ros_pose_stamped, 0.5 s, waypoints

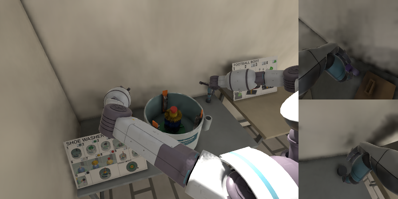R 897 -295 71, 0 -1 -100, 70 -72 1, 60, tips 21 18 153, 34 98 155, 9 98 154. L 929 526 96, -1 1 -100, -57 -82 0, 33, tips 21 -31 153, 34 -84 154, 9 -84 154. Base. Camera -14 474 1021, 72 -18 -67, -27 -96 -3
right_pose: {position: {x: 0.8973, y: -0.2953, z: 0.0715}, orientation: {x: 0.927, y: 0.376, z: -0.001, w: 0.004}}
right_gripper: {position: 0.0596}
right_thumb: {thumb_x: 0.0212, thumb_y: 0.0180, thumb_z: 0.1528}
right_index: {index_x: 0.0339, index_y: 0.0980, index_z: 0.1546}
right_middle: {middle_x: 0.0085, middle_y: 0.0980, middle_z: 0.1543}
left_pose: {position: {x: 0.9289, y: 0.5258, z: 0.0957}, orientation: {x: -0.955, y: 0.297, z: 0.009, w: 0.004}}
left_gripper: {position: 0.0333}
left_thumb: {thumb_x: 0.0212, thumb_y: -0.0307, thumb_z: 0.1528}
left_index: {index_x: 0.0339, index_y: -0.0843, index_z: 0.1545}
left_middle: {middle_x: 0.0088, middle_y: -0.0844, middle_z: 0.1540}
base: {forward: 0.0000, left: 0.0000, turn_left: 0.000}

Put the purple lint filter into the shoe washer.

right_pose: {position: {x: 0.8977, y: -0.2951, z: 0.0723}, orientation: {x: 0.927, y: 0.376, z: -0.001, w: 0.004}}
right_gripper: {position: 0.0607}
right_thumb: {thumb_x: 0.0208, thumb_y: 0.0177, thumb_z: 0.1528}
right_index: {index_x: 0.0339, index_y: 0.0979, index_z: 0.1546}
right_middle: {middle_x: 0.0085, middle_y: 0.0975, middle_z: 0.1542}
left_pose: {position: {x: 0.9294, y: 0.5251, z: 0.0957}, orientation: {x: -0.955, y: 0.297, z: 0.009, w: 0.004}}
left_gripper: {position: 0.0213}
left_thumb: {thumb_x: 0.0213, thumb_y: -0.0339, thumb_z: 0.1528}
left_index: {index_x: 0.0339, index_y: -0.0751, index_z: 0.1545}
left_middle: {middle_x: 0.0088, middle_y: -0.0768, middle_z: 0.1540}
base: {forward: -0.0001, left: -0.0001, turn_left: 0.000}
